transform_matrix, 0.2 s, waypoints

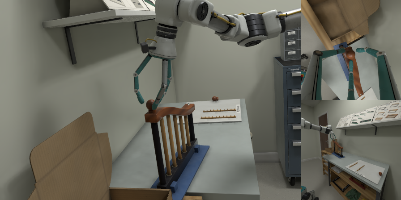R 788 -256 335, 31 -14 -94, 7 -98 17, 44, tips 0 -29 199, 25 13 199, -25 16 200. Base. Camera 948 562 560, -18 -95 -25, -96 22 -14
matrix: 0.947 0.066 0.313 0.788 0.115 -0.984 -0.140 -0.256 0.299 0.168 -0.939 0.335; gripper: 0.044; thumb: 0.000 -0.029 0.199; index: 0.025 0.013 0.199; middle: -0.025 0.016 0.200
base: 0.000 0.000 0.000

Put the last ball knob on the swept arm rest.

matrix: 0.947 0.075 0.314 0.787 0.123 -0.983 -0.136 -0.256 0.298 0.167 -0.940 0.337; gripper: 0.046; thumb: 0.000 -0.029 0.200; middle: -0.025 0.015 0.200
